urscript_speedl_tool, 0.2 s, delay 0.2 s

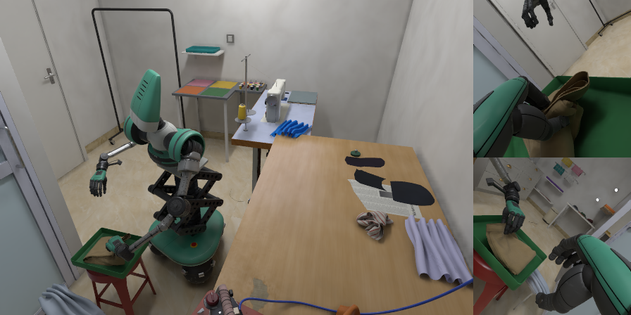R -808 1050 1380, 3 91 -42, 7 -42 -90, 57, tips 15 10 124, 21 83 125, 4 83 125, -12 84 122, -27 86 109. L -655 1209 1108, -33 87 36, 61 49 -63, 2, tips 29 -35 125, 18 -56 127, 5 -48 125, -12 -44 120, -28 -49 109. Base. Camera 1731, -1 51 86, 100 1 0

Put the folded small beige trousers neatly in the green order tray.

speedl(in_tool([0.000, 0.000, 0.000, 0.00, 0.00, 0.00]), a=5) # right
rq_move(103) # right
set_thumb([0.000, 0.000, 0.000]) # right
set_index([0.000, 0.000, 0.000]) # right
set_middle([0.000, 0.000, 0.000]) # right
set_ring([0.000, 0.000, 0.000]) # right
set_little([0.000, 0.000, 0.000]) # right
speedl(in_tool([-0.001, 0.004, 0.003, 0.02, -0.02, -0.01]), a=5) # left
rq_move(255) # left
set_thumb([0.000, 0.000, 0.000]) # left
set_index([0.000, 0.000, 0.000]) # left
set_middle([0.000, 0.000, 0.000]) # left
set_ring([0.000, 0.000, 0.000]) # left
set_little([0.000, 0.000, 0.000]) # left
set_base([0.000, 0.000, 0.00])
